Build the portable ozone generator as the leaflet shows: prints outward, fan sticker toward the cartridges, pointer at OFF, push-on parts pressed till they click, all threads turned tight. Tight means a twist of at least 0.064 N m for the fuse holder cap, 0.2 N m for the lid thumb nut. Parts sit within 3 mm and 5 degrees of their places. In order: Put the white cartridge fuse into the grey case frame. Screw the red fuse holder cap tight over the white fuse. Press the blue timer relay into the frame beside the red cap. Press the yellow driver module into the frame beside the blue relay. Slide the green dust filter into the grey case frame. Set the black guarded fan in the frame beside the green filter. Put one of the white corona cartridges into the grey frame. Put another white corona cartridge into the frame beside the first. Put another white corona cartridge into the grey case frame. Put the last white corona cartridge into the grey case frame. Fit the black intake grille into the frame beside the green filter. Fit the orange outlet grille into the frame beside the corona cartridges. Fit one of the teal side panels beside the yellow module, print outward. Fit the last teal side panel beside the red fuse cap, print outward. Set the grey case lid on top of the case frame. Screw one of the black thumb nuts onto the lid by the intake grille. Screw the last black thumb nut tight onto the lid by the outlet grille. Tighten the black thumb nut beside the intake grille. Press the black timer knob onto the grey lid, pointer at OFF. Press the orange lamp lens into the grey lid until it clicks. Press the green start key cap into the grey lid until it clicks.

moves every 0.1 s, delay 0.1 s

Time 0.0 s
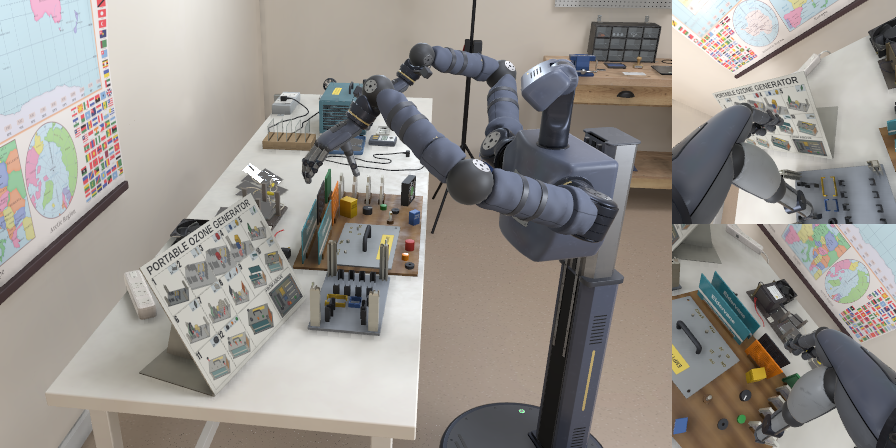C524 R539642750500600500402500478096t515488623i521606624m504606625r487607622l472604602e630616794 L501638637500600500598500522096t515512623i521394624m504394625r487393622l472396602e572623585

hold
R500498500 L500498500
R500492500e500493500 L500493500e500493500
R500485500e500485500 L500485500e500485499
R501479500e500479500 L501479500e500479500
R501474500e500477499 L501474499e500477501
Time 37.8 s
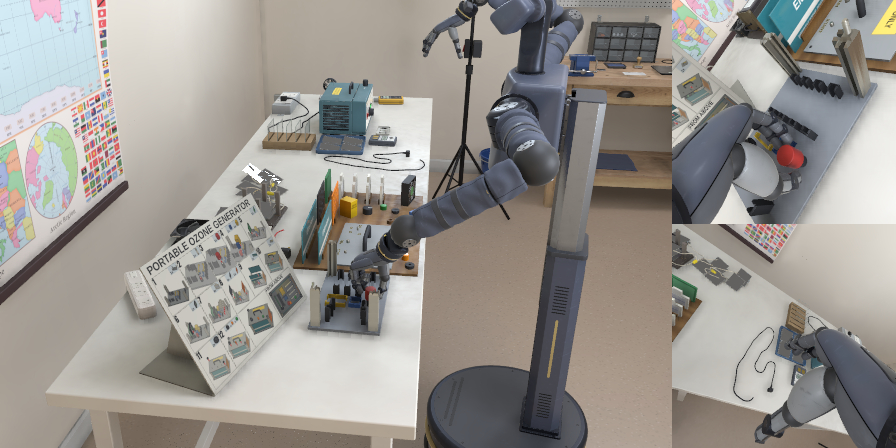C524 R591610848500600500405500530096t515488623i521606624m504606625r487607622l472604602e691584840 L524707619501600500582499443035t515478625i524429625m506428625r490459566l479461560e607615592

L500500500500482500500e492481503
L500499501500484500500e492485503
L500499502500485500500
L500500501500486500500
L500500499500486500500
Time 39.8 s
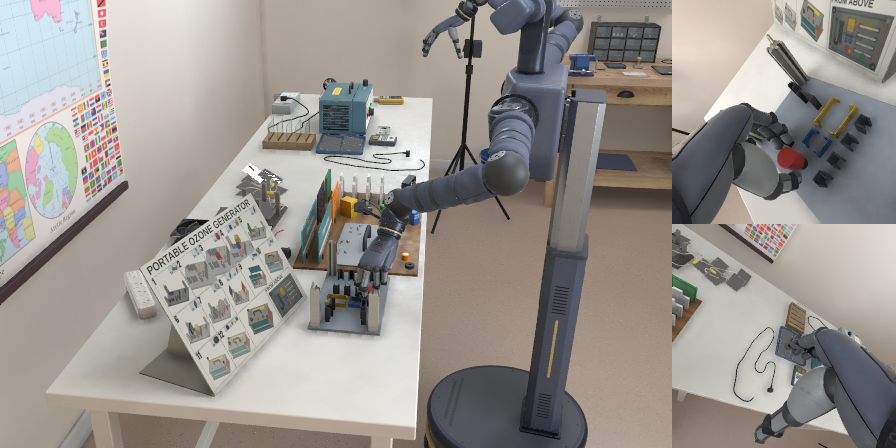C524 R591610848500600500405500530096t515488623i521606624m504606625r487607622l472604602e691584840 L524707620500600500553500585035t515478625i524429625m506428625r490459566l479461560e592622594

Lt500494499i500503500m500505500
Lt500494500
Li500503500m500505500
Lt500502500i500503500m500505500
Li500503501m500505500
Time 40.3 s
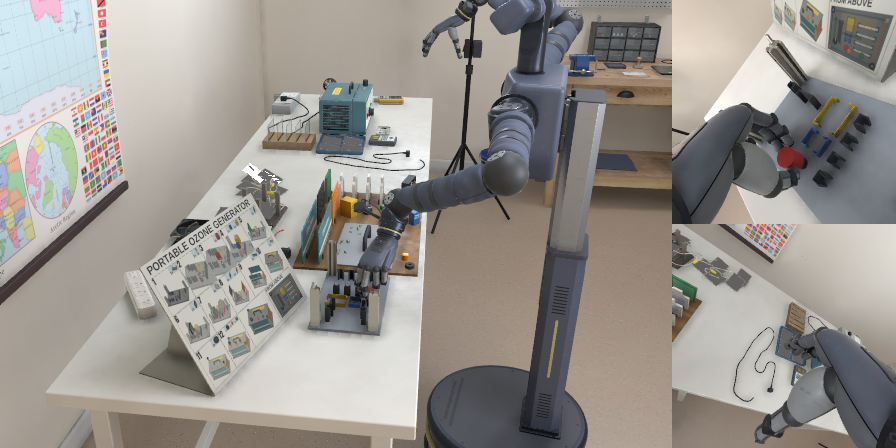C524 R591610848500600500405500530096t515488623i521606624m504606625r487607622l472604602e691584840 L524707620500600500553500585026t515474625i524432625m506433625r490459566l479461560e592622594

Li500503501m500505500
Li500504500m500499500
Li500506500m500499500
Li500506500
Lt500499500i500501500m500501500
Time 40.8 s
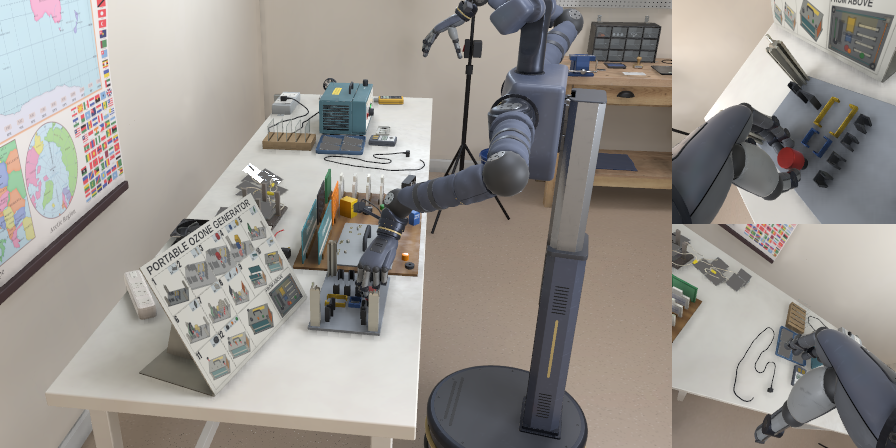C524 R591610848500600500405500530096t515488623i521606624m504606625r487607622l472604602e691584840 L524707619500600500553500585025t515476624i524437626m506436625r490459566l479461560e592622594

Lt501494499i499502498m500503499r500500499l500500499
Lt501490498i499504498m500505498r500500497l501500497
Lm500505498
L500500500500501500500t500494499m500504499r500500497l501499497
L500500500500510500500r500500497l501499497
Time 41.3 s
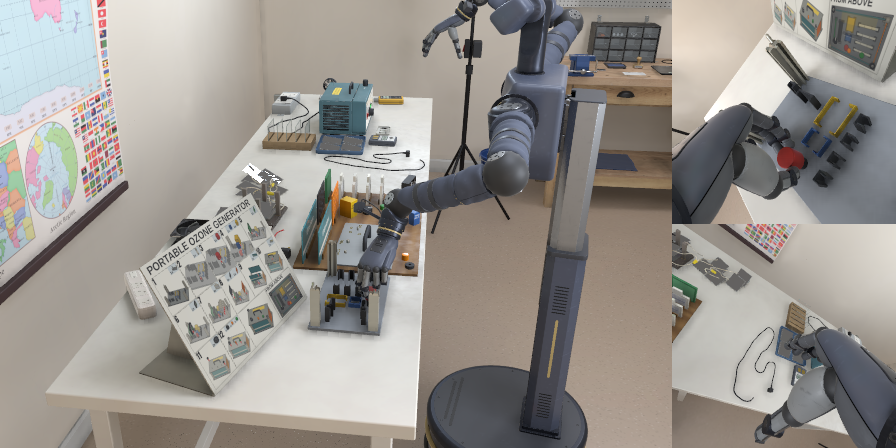C524 R591610848500600500405500530096t515488623i521606624m504606625r487607622l472604602e691584840 L524707620500600500553500585021t515473624i524437625m506437625r490459564l479461557e592622594

L500500500500521500500
L501500500500534500500r500500497l500500498e532497493
L501500500501546500500t501493499r500499497l500500498
L501500500501549500500t501492498i499505498m500504498l500500498
L502501500500547500500t500491498i499506498m500505498r500499497l500499498
